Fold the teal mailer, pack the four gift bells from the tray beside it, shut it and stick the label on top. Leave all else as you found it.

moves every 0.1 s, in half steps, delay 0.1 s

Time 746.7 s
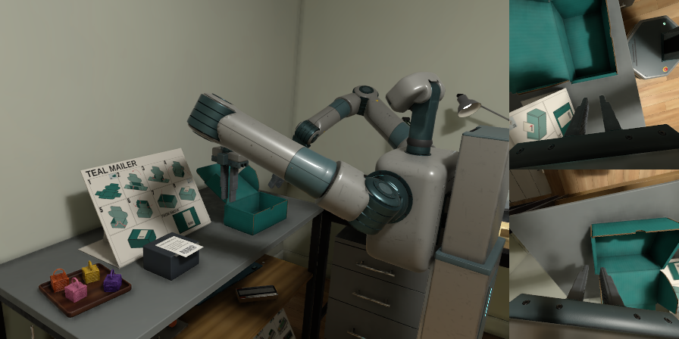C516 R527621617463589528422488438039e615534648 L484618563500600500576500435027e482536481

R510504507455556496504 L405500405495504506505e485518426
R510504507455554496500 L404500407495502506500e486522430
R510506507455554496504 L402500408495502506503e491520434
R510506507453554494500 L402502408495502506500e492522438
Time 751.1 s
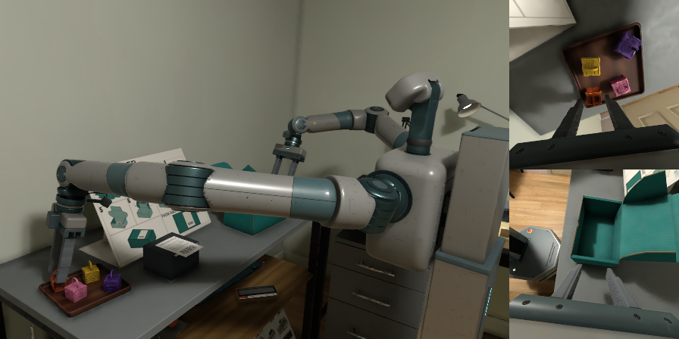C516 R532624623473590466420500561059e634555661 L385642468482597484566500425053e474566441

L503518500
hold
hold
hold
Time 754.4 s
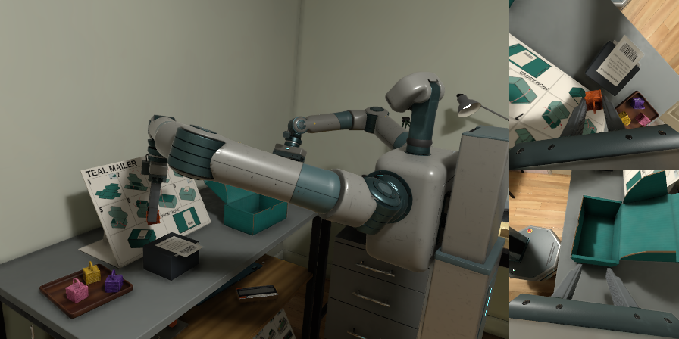C516 R532624623473590465420500561059e634555661 L435618518488599494525497403036e478548443

L599500596503526491500e495488564
L598498594503526491500e495490567
L599498596503526491500e498488572
L598498594501526493500e500488576
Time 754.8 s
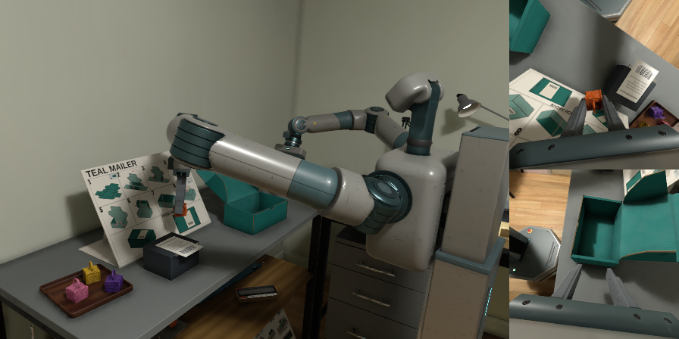C516 R532624623474590465420500561059e634556661 L452618535492600496509497400036e477546453

L598498594503526494500e501490581
L598496594504526493500e503492585
L599498593503526491500e506494588
L598498594503526491500e509496593
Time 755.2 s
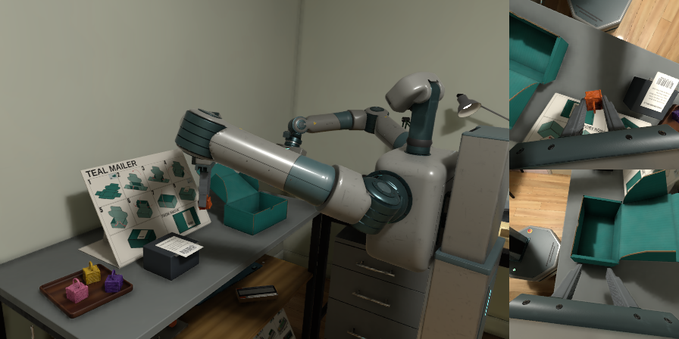C516 R532624623473590465420500561059e634555661 L469618552496600498493498400036e477543467

L597500596503526494500e512500596
L594498599504528498500e517496598
L590496600506530505500e523494598
L586496605509532511500e530490599
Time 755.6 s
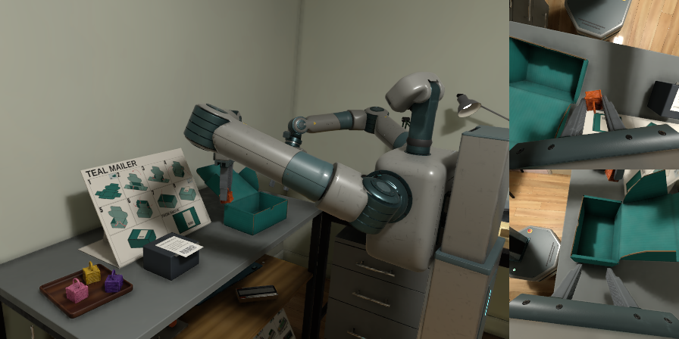C516 R532624623473590465420500561059e634555661 L485618570498600500476499403036e479542483

L580496608510534515500e536490602
L579496609510536518500e542490602
L579494609510536518500e547490602
L576500606510534518500
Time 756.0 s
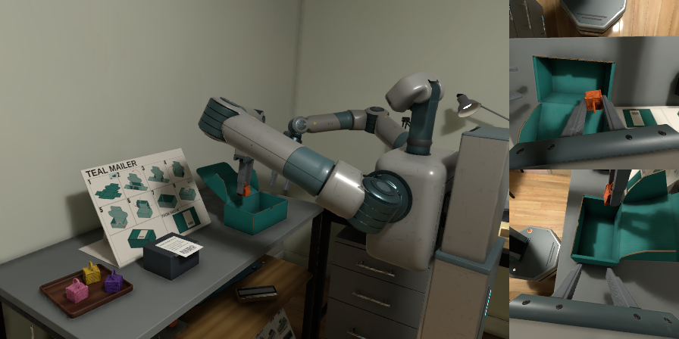C516 R532624623473590465420500561059e634555661 L499617589489599506456501410036e485539501

L567524595509530517500
L553556577509524514500
L534592546506516508500
L515612519
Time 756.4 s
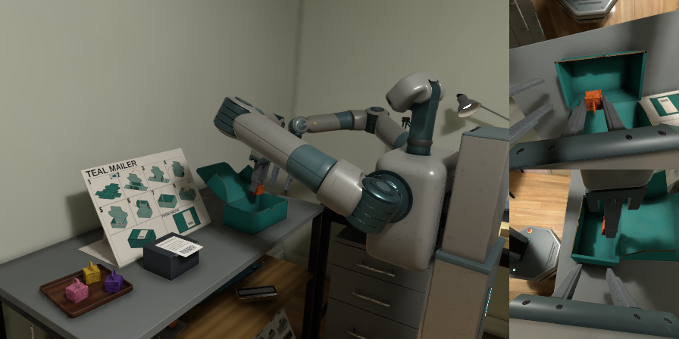C516 R532624623473590465420500561059e634556661 L510623606481597513441500419036e493540517

L503606503
L500586497e494548519
L503560497
L503542497
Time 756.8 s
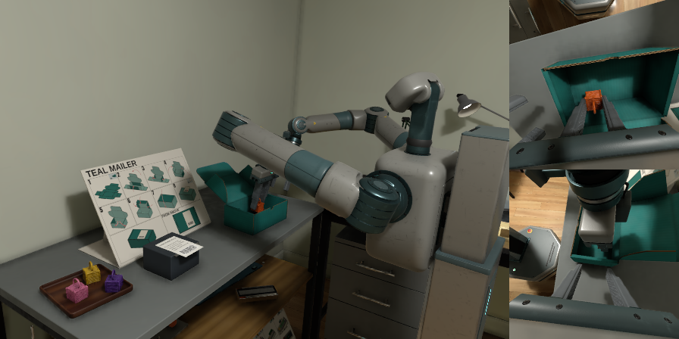C516 R532624623473590465420500561059e634555661 L511641608481597514440500420036e492550522

L501524496
hold
hold
L500498497
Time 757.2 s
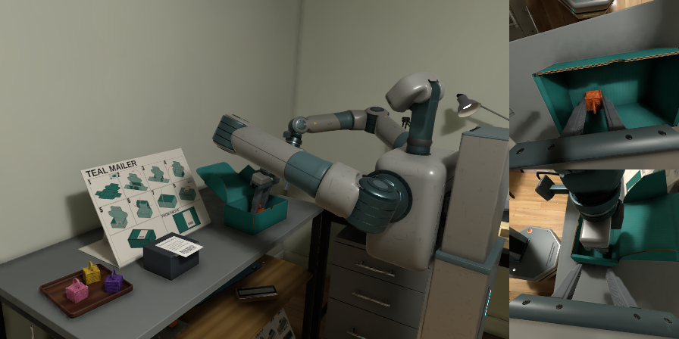C516 R532624623473590465420500561059e634555661 L511646607481597515440500420036e492553523

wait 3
L498500496
hold
hold
L498498496
hold
hold
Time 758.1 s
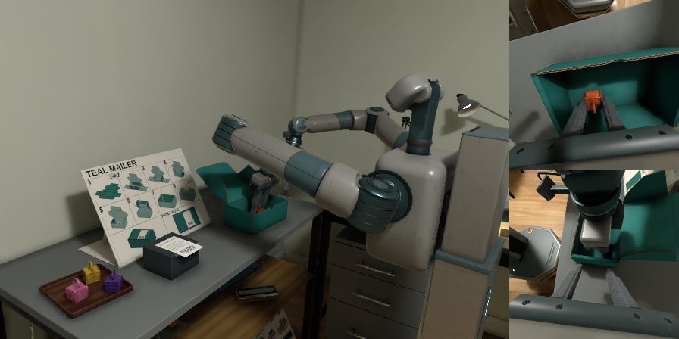C516 R532624623473590465420500561059e634555661 L511646607481597514440500420036e491553523

hold
L501498499500500500516
hold
hold
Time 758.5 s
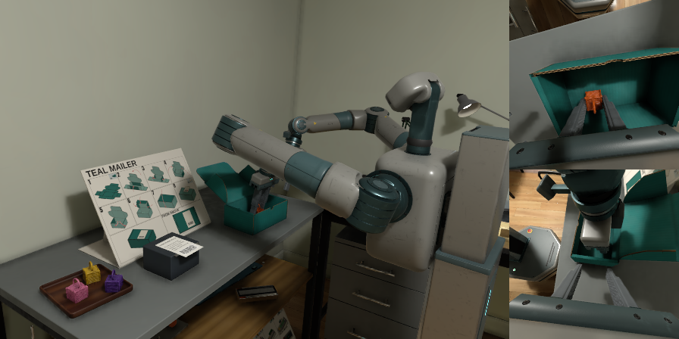C516 R532624623473590465420500561059e634555661 L511646607481597514440500420051e491553523

hold
L500492497
L500478497
L500454497
L500424497
